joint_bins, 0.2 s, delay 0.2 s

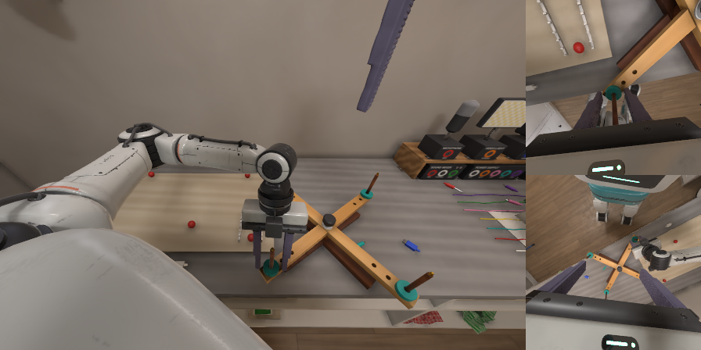R joints 148 3 -109 65 149 -104 60, 373 5 466, -1 2 -100, 2 100 2, 128. L joints 75 48 -80 124 96 -91 -73, 303 143 93, -22 -13 -97, 52 -86 0, 52. Torso joints 350. Base. Head 36 40. Camera 139 50 528, 62 44 -64, 58 -81 0

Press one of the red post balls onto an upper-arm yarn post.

118 151 125 153 127 148 145 255 135 123 132 105 132 113 85 75 128 128 128 128 128 128
